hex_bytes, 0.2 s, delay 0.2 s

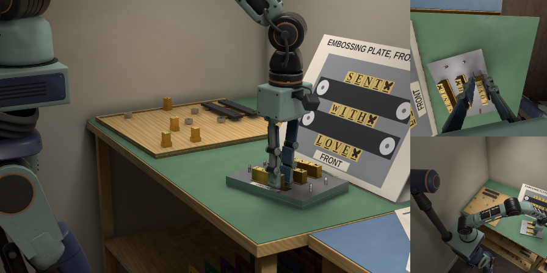R 141 451 1261, -3 100 3, -72 0 -69, 24. Base. Camera 498, 0 28 96, 100 2 0

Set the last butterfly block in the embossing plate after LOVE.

7B07E86B07FB7F6800D3E800800800
